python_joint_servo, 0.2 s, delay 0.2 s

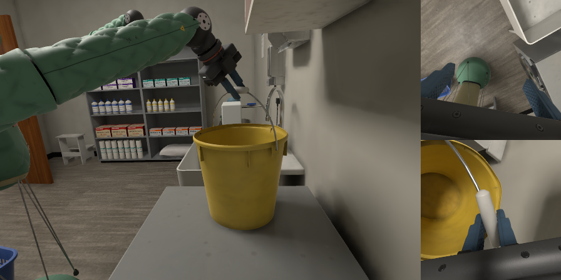R joints 65 93 -47 97 86 -69 -78, 692 -805 1235, 64 -8 -77, 76 -10 64, 20. L joints 121 16 -92 89 120 -97 74, 699 -119 1360, 0 0 -100, 0 -100 0, 110. Torso joints 668. Camera 215 -1269 1277, 60 76 -26, 78 -63 -6
right.servo_j([1.140, 1.631, -0.812, 1.692, 1.495, -1.204, -1.356])
right.gripper.move(0.020)
left.servo_j([2.116, 0.275, -1.600, 1.546, 2.090, -1.695, 1.296])
left.gripper.move(0.110)
torso.move(0.668)

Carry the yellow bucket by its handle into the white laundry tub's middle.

right.servo_j([1.148, 1.622, -0.799, 1.685, 1.492, -1.225, -1.358])
right.gripper.move(0.000)
